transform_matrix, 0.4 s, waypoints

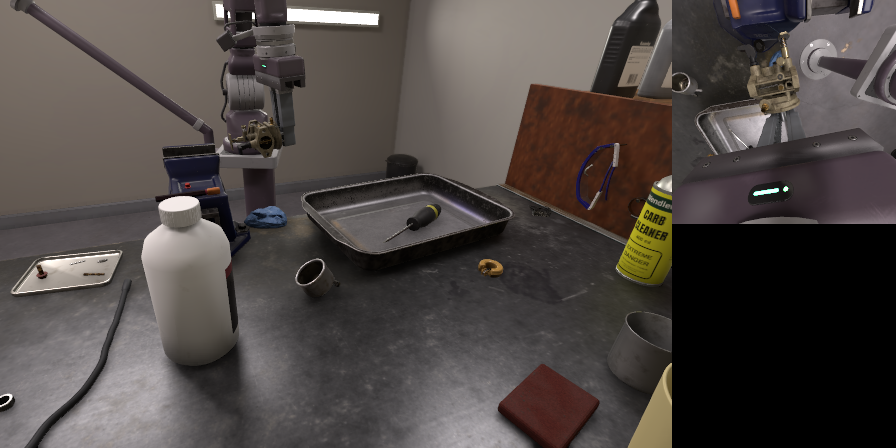R 350 114 1074, -6 8 -100, -87 -48 1, 11. Camera 1059 171 1256, -89 6 -46, 5 100 3
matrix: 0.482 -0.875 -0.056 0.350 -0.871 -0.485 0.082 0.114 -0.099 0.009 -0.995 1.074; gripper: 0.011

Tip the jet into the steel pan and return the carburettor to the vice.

matrix: 0.543 -0.837 -0.062 0.352 -0.832 -0.547 0.093 0.228 -0.112 0.001 -0.994 1.036; gripper: 0.000
